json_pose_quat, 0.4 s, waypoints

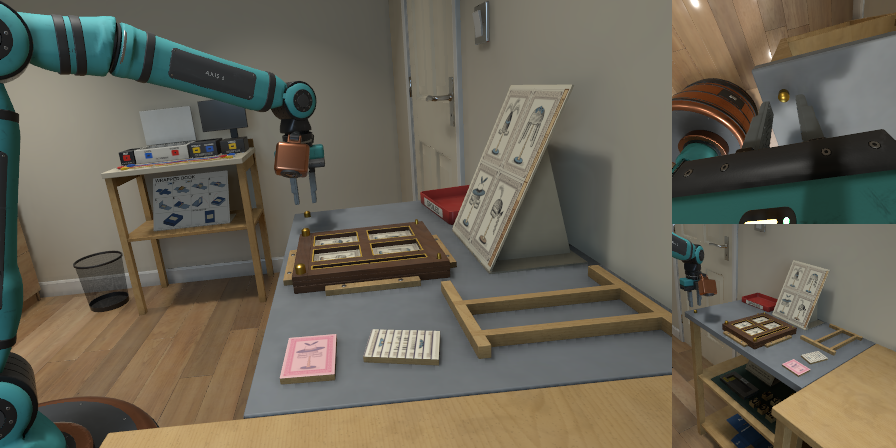R 556 466 46, 0 0 -100, 99 15 0, 30. Camera 801 -584 293, -16 95 -28, 99 14 -11
{"arm": {"position": [0.556, 0.466, 0.046], "rotation": [0.001, 0.651, 0.759, -0.001], "gripper": 0.030}}

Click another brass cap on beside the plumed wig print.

{"arm": {"position": [0.556, 0.465, 0.014], "rotation": [0.000, 0.651, 0.760, -0.001]}}
